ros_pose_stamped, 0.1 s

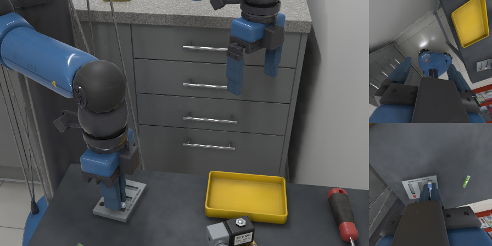R 474 -167 32, 0 1 -100, 51 -86 -1, 9. L 490 153 158, 0 0 -100, 0 -100 0, 94. Camera 967 -436 573, -62 54 -57, 66 76 0
right_pose: {position: {x: 0.4740, y: -0.1666, z: 0.0317}, orientation: {x: -0.965, y: -0.263, z: 0.000, w: 0.004}}
right_gripper: {position: 0.0085}
left_pose: {position: {x: 0.4898, y: 0.1527, z: 0.1583}, orientation: {x: -1.000, y: 0.000, z: 0.000, w: 0.000}}
left_gripper: {position: 0.0940}

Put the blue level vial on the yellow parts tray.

right_pose: {position: {x: 0.4846, y: -0.1505, z: 0.0528}, orientation: {x: -0.965, y: -0.264, z: -0.005, w: 0.001}}
right_gripper: {position: 0.0067}
